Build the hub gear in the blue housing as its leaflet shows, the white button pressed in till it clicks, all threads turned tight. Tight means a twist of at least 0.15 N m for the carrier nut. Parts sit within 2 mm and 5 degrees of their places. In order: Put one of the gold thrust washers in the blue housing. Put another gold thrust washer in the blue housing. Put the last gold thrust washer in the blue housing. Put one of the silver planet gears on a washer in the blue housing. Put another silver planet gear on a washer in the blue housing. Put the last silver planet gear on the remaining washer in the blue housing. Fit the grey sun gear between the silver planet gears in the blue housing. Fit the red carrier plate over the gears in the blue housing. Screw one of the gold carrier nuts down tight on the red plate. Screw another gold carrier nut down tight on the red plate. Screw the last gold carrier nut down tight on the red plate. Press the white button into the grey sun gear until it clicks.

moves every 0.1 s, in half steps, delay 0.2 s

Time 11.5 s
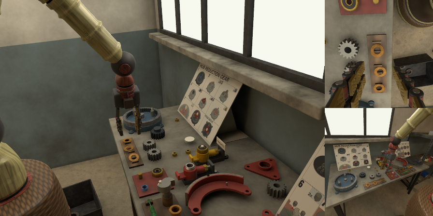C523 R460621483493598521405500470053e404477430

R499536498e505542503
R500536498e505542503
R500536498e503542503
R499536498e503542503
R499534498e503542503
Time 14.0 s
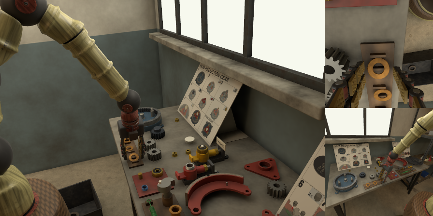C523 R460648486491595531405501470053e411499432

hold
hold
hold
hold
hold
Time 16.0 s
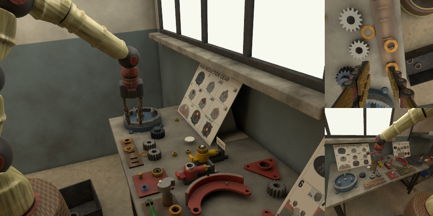C523 R461620509495599516401498484034e401494437

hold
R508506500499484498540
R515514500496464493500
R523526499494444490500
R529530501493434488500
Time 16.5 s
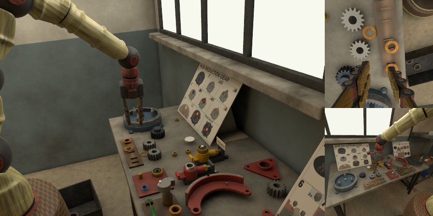C523 R463622508495599515404500473034e402495438

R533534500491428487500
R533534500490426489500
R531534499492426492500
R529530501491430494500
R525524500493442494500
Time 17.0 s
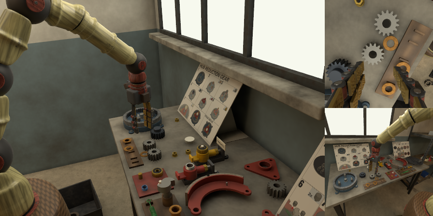C523 R471631509498600505437503422064e410501446

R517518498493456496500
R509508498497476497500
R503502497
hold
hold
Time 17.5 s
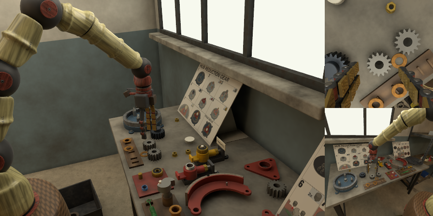C523 R475635509500600500466500406074e413504450

hold
R499512498
R499530498
R499544498500500502500
R499546498
R499538496
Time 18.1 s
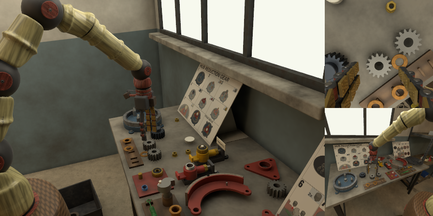C523 R474639509500600500465500406074e415506452

R499526496
R499510498
R499502498
hold
R500496498502500500473
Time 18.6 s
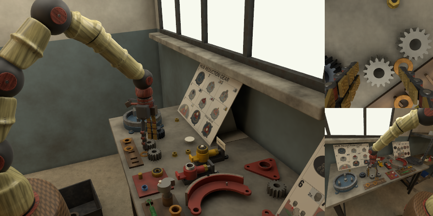C523 R474647509500600500465500406074e418509454

hold
hold
hold
hold
hold
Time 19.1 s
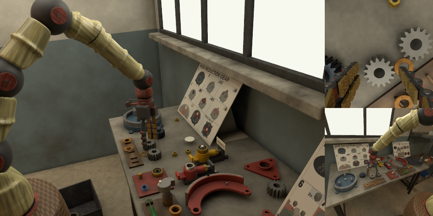C523 R474647509499600500465500406070e418509454

hold
hold
hold
hold
hold
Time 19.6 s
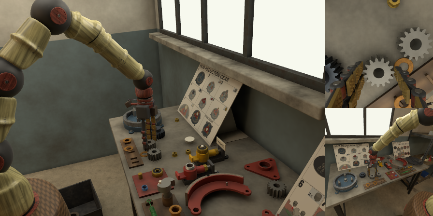C523 R474647509499600500465500406057e418509454

hold
R505486497500498500500
R515476500500494500500
R534476504500486498500
R548486508500480500500
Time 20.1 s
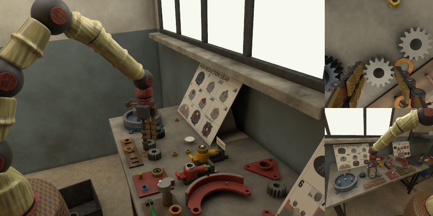C523 R475646509499600500466500406057e418509454

R553494509500476500500
R551498511502478500500
R533504506502486499500
R515512500500494498500
R503508497500498498500
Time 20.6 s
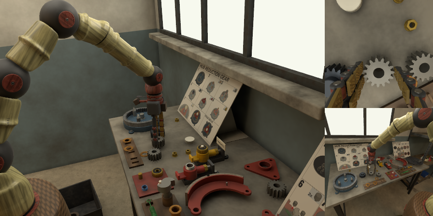C523 R487645512499600500483500401057e424513456

hold
hold
R499498498500500500510
R499498498500500500509
hold
hold
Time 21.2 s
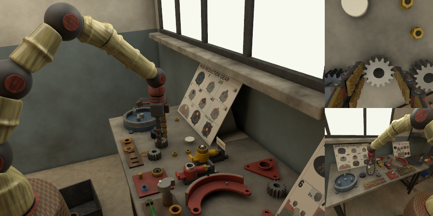C523 R488647512500600500485500401057e425514456

hold
hold
R500492498
R500478498
R497462495
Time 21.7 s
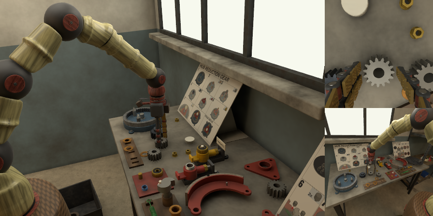C523 R487647512500600500485500401066e425514456

R485460484
R472468470500498500500
R461484457
R456492454500496500484
R452498451
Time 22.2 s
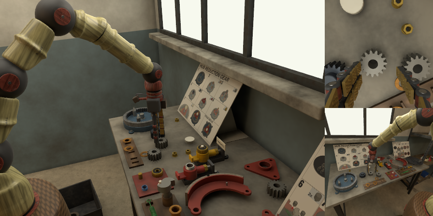C523 R483640507500600500485500401066e419508451

R452498451500496502500
R459498457
R469498468
R482498481
hold
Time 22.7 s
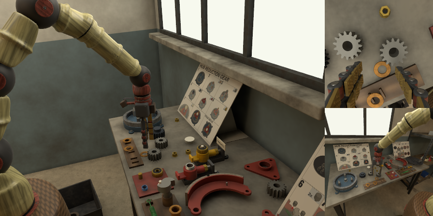C523 R472640497500600500488500401054e413502445

hold
hold
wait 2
R499500498
R499504498
R498508500500502498500
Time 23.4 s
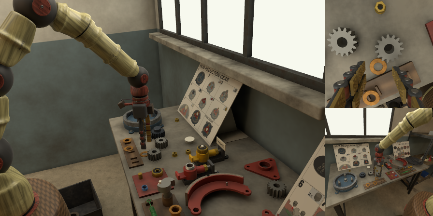C523 R471640496499600500488500401050e412502445

R498510500
R498510500
R500508498500502500500
R500508498
R499508498
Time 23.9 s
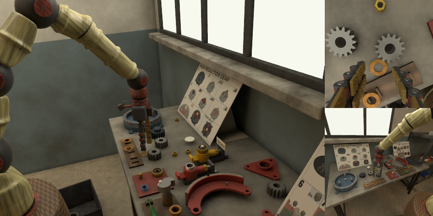C523 R471643497500600500487500401050e413503446

R499510498
R499508498
R500510498
R500510498
R499510498
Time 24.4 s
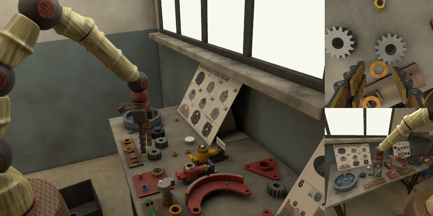C523 R471646497500600500486500401050e414504447

R499508498
R499508496
R501510496
R500510498
R500510498
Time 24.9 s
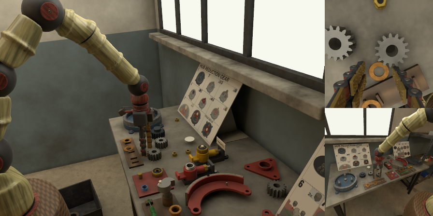C523 R471649497500600500486500401050e416506448

R499508498
R499506498
hold
hold
R500498498500500500483
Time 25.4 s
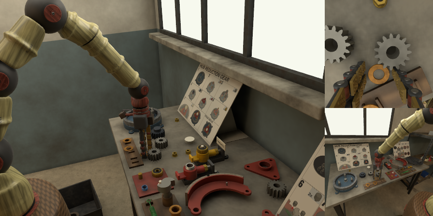C523 R471652497500600500486500401050e417507449

hold
hold
hold
hold
hold
hold
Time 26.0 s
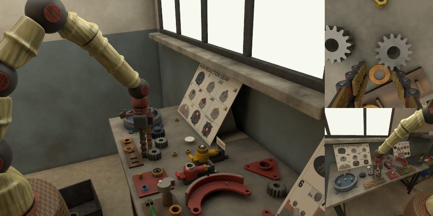C523 R471652497500600500486500401041e417507449

hold
hold
hold
R499474498
R499446498
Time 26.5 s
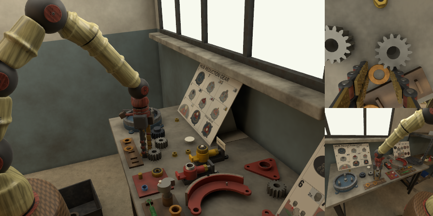C523 R471652497500600500486500401040e417507449

R500406500
R499386504500504500500
R496380526500514500500
R491394553500524500500
R482430590500530502500
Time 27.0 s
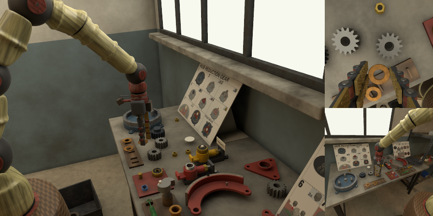C523 R471631498501600500482501402040e408499442

R477462618500534502500
R472486631500536500500
R471494633500536500500
R469496632502534499500
R469498632504534499500
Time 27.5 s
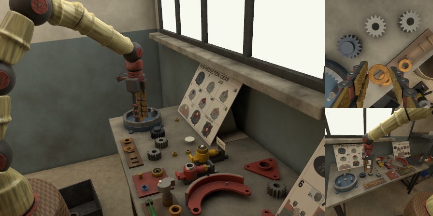C523 R465621527500600499455499411040e407503455

R469498632504536499500
R471498633502536500500
R472498635502536500500
R472502631502534500500
R474514613502530499500
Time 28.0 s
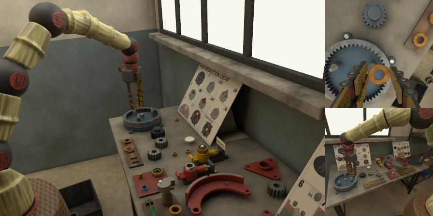C523 R457621561500600499430499428040e408516475

R480528590502524499500
R487542552504516499500
R495542521
R500528500
hold
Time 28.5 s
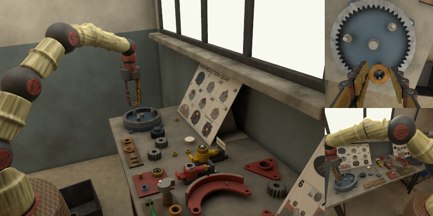C523 R453629581500600500418500442040e409530489

hold
hold
hold
R496506499500500502500
R494514499501500504500
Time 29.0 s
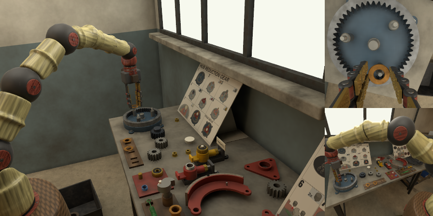C523 R453631581500600500418500442040e409531489

R494524499
R499524498
R499528496
R499528496
R496530493
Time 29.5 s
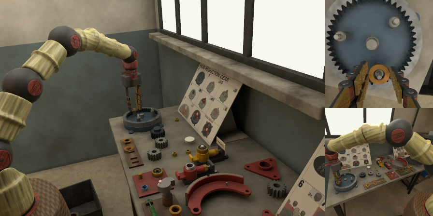C523 R453637582499600501418500442033e410533491

R495530495
R496526493
R496518493
hold
hold
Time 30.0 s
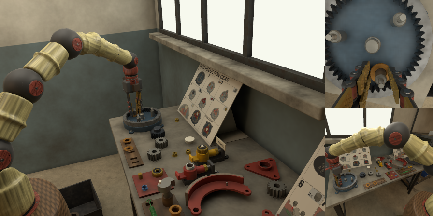C523 R452643582499600501418500442033e410535492

hold
R499496496500500500500
hold
hold
hold
hold
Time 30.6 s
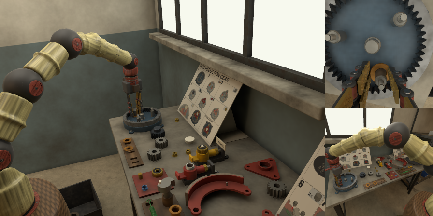C523 R453644582499600502418500442033e410535492

R499496496500500500508
hold
hold
hold
hold
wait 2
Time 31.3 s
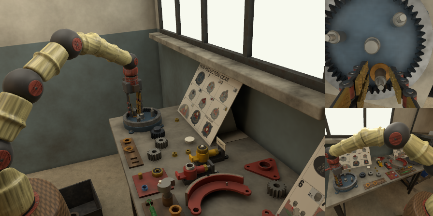C523 R452644582499600502418500442041e410535492

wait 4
R499494496
hold
hold
hold
R500472498
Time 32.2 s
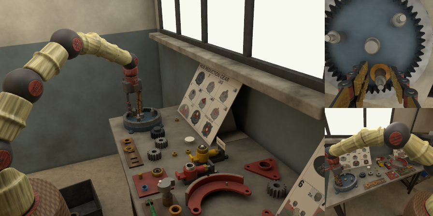C523 R452643582499600502418500442041e410535492

R501444496500500500512
R501408494
R500396484500502500500
R498408458500508500500
R494438424498512500500
R490470390498516501500
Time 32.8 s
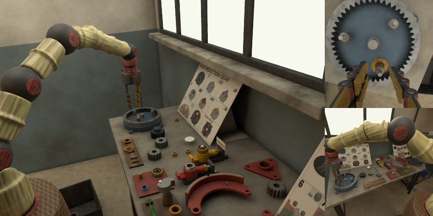C523 R453626580499600502418500443041e408526486

R489484371498518500500
R488494359498518500500
R488496359498518500500
R487502361498518501500
R488514367498518501500
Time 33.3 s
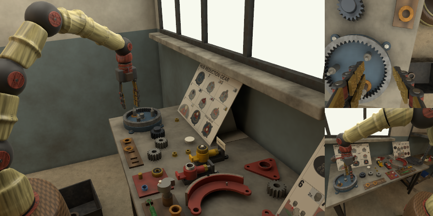C523 R450621551500600501410501455053e402507464

R490540390498516500500
R493564420496514499500
R496570458496510499500
R498558483
R497530495500502500500
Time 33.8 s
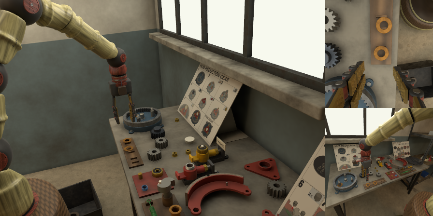C523 R448630524500600500405500469053e400502453

R499508496
hold
hold
hold
hold
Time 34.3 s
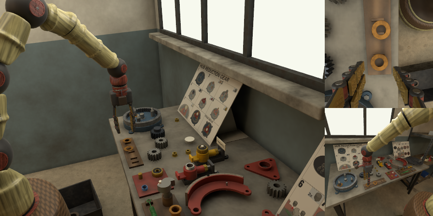C523 R448637523500600500405500470053e401503455

hold
hold
R500498500
hold
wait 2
R497512495
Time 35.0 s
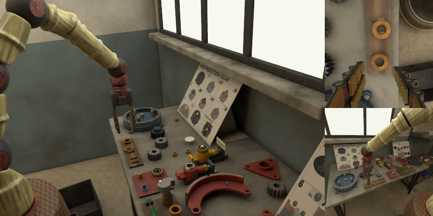C523 R448637524500600500405500470053e402503455

R497528495
R497544497
R498546500
R497540497
R499524496
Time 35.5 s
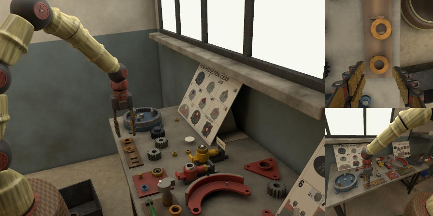C523 R448645524500600500405500470053e404506458

R499510496
hold
hold
R500496498500500500481
hold
hold
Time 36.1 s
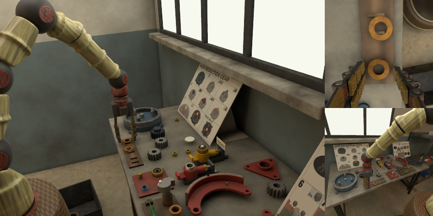C523 R447649524500600500405500470053e405508460

hold
hold
hold
hold
hold
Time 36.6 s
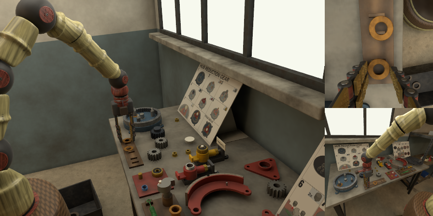C523 R447649524500600500405500470041e405508460

R499496498500500500493
R499496498500500500504
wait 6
R500470498
R502440500500502500500
R504402507500508500500
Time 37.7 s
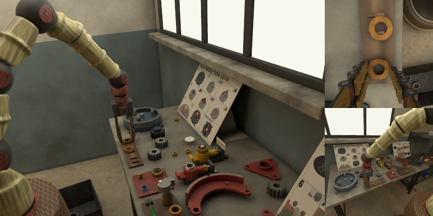C523 R447648524500600500405500470041e404507459

R506384518500514500500
R517390549500520500500
R528414585500524502500
R537454616500524502500
R542484630500524502500
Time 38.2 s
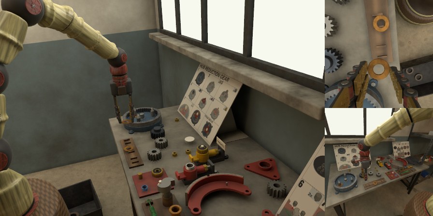C523 R450623533500600500402500483041e401503456

R537514616500524500500
R530530594502520499500
R518544554502514499500
R509546523
R501532504
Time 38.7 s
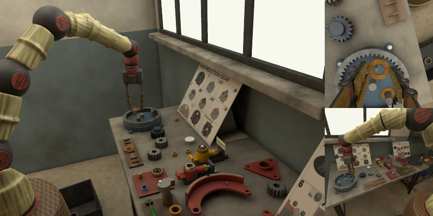C523 R459626559499600499400499500041e409518475

hold
hold
hold
hold
R501498496
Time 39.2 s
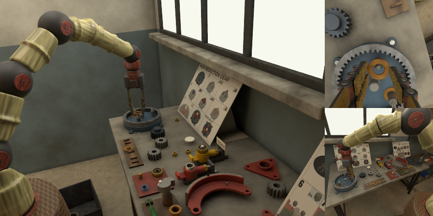C523 R459631560499600500400499501041e410519477

hold
R501498494
hold
hold
hold
R499504498504502499500
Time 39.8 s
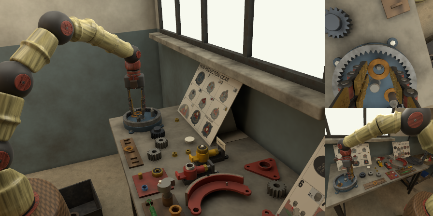C523 R459631560499600500400499501041e410520477

R497512497507502498500
R497522495
R499524498
R500528498
R500528498
R499528498
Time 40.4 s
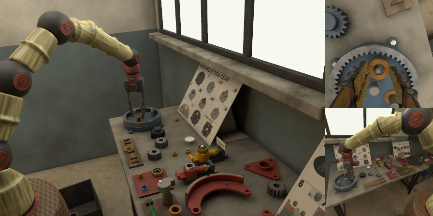C523 R459636560500600502400500502041e411521477

R499526496
R499520498
R500512498
R500504498
hold
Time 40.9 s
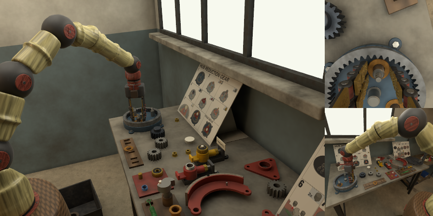C523 R459644560500600502400500502040e412523479

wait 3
R499496498
hold
hold
R499496498502500500510
R499496498502500500506
hold
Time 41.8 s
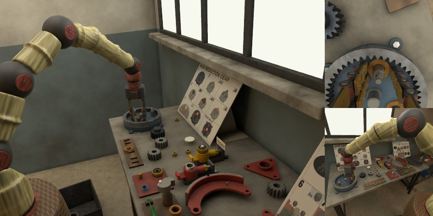C523 R459644560500600503400500502040e412523479

hold
hold
hold
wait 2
R499472498
R499444496500500500506
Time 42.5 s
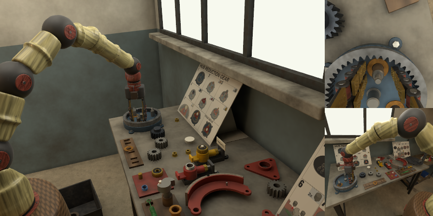C523 R459644560500600503400500502047e412523479

R501408494500498500500
R500396485
R499404465500494500500
R491432436498488500500
R487464402498484500500
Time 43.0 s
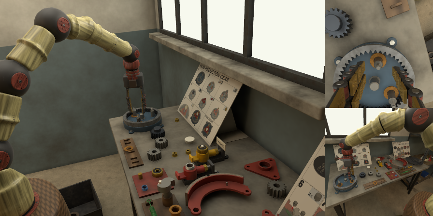C523 R458625557500600503400500500053e408514471

R485484379498482501500
R483496362496480501500
R483496362496480501500
R480504365496480501500
R482516372496480501500
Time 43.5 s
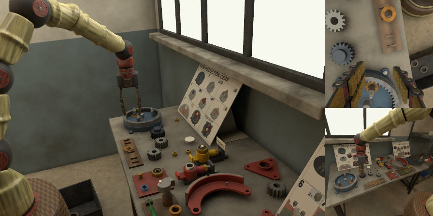C523 R455621528500600502401500484053e401501452

R487542396498482501500
R490564425498484501500
R494570459498490500500
R498556483
R499530496498498500500
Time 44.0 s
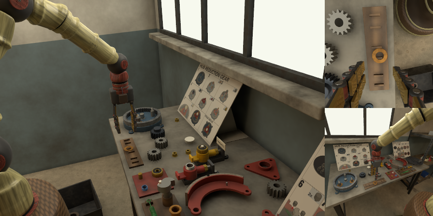C523 R452632506500600500405500470053e399498443

hold
hold
hold
hold
R500514498502502500500
